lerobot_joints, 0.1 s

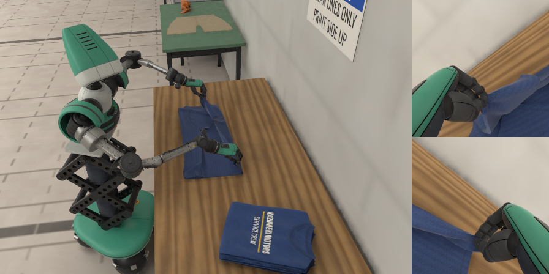R joints 68 27 -57 71 33 -43 30, 739 -117 874, 33 8 -94, 91 22 34, 0, tips 14 45 122, 16 59 126, 3 55 125, -13 50 122, -28 52 109. L joints 48 85 -42 127 35 -60 67, 531 340 958, 32 7 -94, -92 -20 -33, 0, tips 20 -52 120, 22 -61 127, 5 -46 121, -12 -50 122, -28 -51 109. Torso joints 215. Base. Camera 767 -1465 2019, -10 80 -60, 99 10 -3
{"right_j1.pos": 68.0, "right_j2.pos": 27.1, "right_j3.pos": -56.9, "right_j4.pos": 70.7, "right_j5.pos": 33.4, "right_j6.pos": -43.5, "right_j7.pos": 30.1, "right_grip.pos": 0, "right_thumb_x.pos": 13.9, "right_thumb_y.pos": 45.4, "right_thumb_z.pos": 121.6, "right_index_x.pos": 16.4, "right_index_y.pos": 59.1, "right_index_z.pos": 125.6, "right_middle_x.pos": 3.2, "right_middle_y.pos": 55.4, "right_middle_z.pos": 124.8, "right_ring_x.pos": -12.6, "right_ring_y.pos": 50.1, "right_ring_z.pos": 122.0, "right_little_x.pos": -27.8, "right_little_y.pos": 52.4, "right_little_z.pos": 109.2, "left_j1.pos": 47.8, "left_j2.pos": 85.0, "left_j3.pos": -41.5, "left_j4.pos": 127.4, "left_j5.pos": 35.3, "left_j6.pos": -60.4, "left_j7.pos": 67.0, "left_grip.pos": 0, "left_thumb_x.pos": 20.4, "left_thumb_y.pos": -52.4, "left_thumb_z.pos": 119.7, "left_index_x.pos": 22.4, "left_index_y.pos": -61.3, "left_index_z.pos": 127.0, "left_middle_x.pos": 4.9, "left_middle_y.pos": -46.3, "left_middle_z.pos": 121.3, "left_ring_x.pos": -12.4, "left_ring_y.pos": -49.5, "left_ring_z.pos": 121.6, "left_little_x.pos": -27.7, "left_little_y.pos": -51.2, "left_little_z.pos": 109.4, "t1.pos": 215.2, "forward.pos": 0.0, "left.pos": 0.0, "turn_left.pos": 0.0}

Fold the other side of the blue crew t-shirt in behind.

{"right_j1.pos": 64.2, "right_j2.pos": 29.7, "right_j3.pos": -56.0, "right_j4.pos": 75.7, "right_j5.pos": 28.7, "right_j6.pos": -41.4, "right_j7.pos": 34.0, "right_grip.pos": 0, "right_thumb_x.pos": 19.3, "right_thumb_y.pos": 73.1, "right_thumb_z.pos": 106.3, "right_index_x.pos": 20.0, "right_index_y.pos": 35.9, "right_index_z.pos": 115.6, "right_middle_x.pos": 4.6, "right_middle_y.pos": 46.4, "right_middle_z.pos": 120.7, "right_ring_x.pos": -12.6, "right_ring_y.pos": 50.0, "right_ring_z.pos": 122.0, "right_little_x.pos": -27.7, "right_little_y.pos": 52.4, "right_little_z.pos": 109.2, "left_j1.pos": 43.5, "left_j2.pos": 89.6, "left_j3.pos": -44.1, "left_j4.pos": 132.4, "left_j5.pos": 27.8, "left_j6.pos": -57.6, "left_j7.pos": 76.0, "left_grip.pos": 0, "left_thumb_x.pos": 19.6, "left_thumb_y.pos": -73.9, "left_thumb_z.pos": 105.8, "left_index_x.pos": 19.3, "left_index_y.pos": -35.1, "left_index_z.pos": 115.5, "left_middle_x.pos": 5.0, "left_middle_y.pos": -44.3, "left_middle_z.pos": 120.3, "left_ring_x.pos": -12.5, "left_ring_y.pos": -49.5, "left_ring_z.pos": 121.6, "left_little_x.pos": -27.6, "left_little_y.pos": -51.2, "left_little_z.pos": 109.4, "t1.pos": 215.2, "forward.pos": 0.1, "left.pos": 0.0, "turn_left.pos": 0.0}
